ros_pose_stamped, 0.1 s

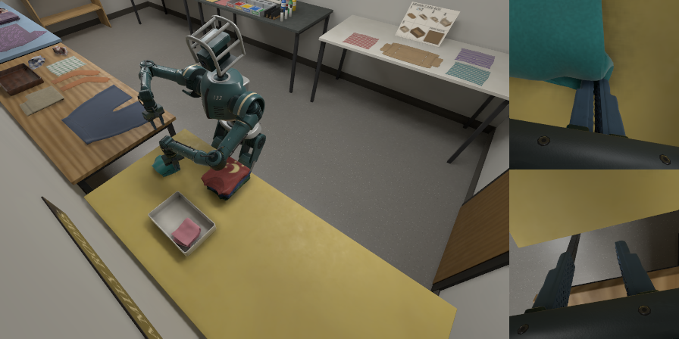R 329 -279 155, 0 0 -100, 100 -1 0, 45. L 420 -44 20, 1 0 -100, -96 29 -1, 4. Base. Camera 790 895 1125, -46 -41 -78, -65 76 -2
right_pose: {position: {x: 0.3289, y: -0.2786, z: 0.1554}, orientation: {x: 0.710, y: 0.704, z: 0.001, w: 0.000}}
right_gripper: {position: 0.0449}
left_pose: {position: {x: 0.4200, y: -0.0443, z: 0.0196}, orientation: {x: -0.594, y: 0.804, z: -0.002, w: 0.003}}
left_gripper: {position: 0.0042}
base: {forward: 0.0000, left: 0.0000, turn_left: 0.000}

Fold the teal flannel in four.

right_pose: {position: {x: 0.3290, y: -0.2787, z: 0.1554}, orientation: {x: 0.711, y: 0.704, z: 0.001, w: 0.000}}
left_pose: {position: {x: 0.4186, y: -0.0303, z: 0.0180}, orientation: {x: -0.615, y: 0.788, z: -0.002, w: 0.003}}
left_gripper: {position: 0.0071}
base: {forward: -0.0003, left: 0.0000, turn_left: 0.000}
